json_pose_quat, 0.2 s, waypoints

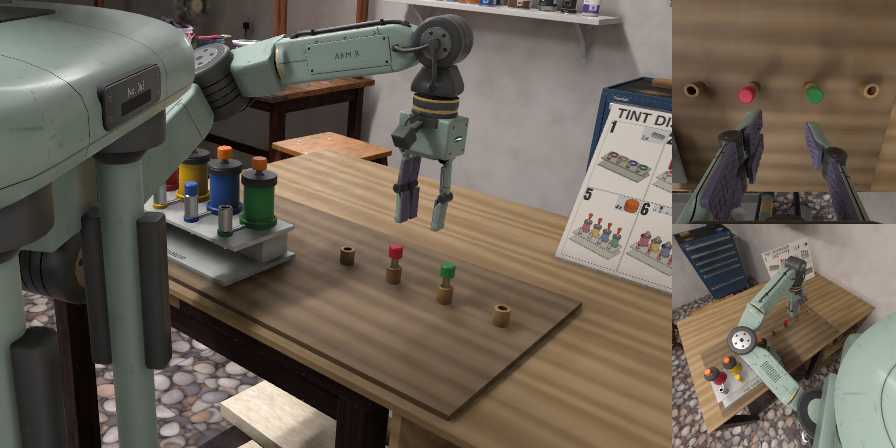R 439 -452 146, 0 1 -100, -57 -82 -1, 42. Base. Camera -534 -393 498, 93 6 -36, 9 -99 6
{"arm": {"position": [0.439, -0.452, 0.146], "rotation": [0.004, -0.954, 0.299, 0.002], "gripper": 0.042}, "base": [0.000, 0.000, 0.000]}

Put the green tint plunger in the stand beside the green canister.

{"arm": {"position": [0.430, -0.498, 0.110], "rotation": [0.001, -0.955, 0.296, -0.002]}}
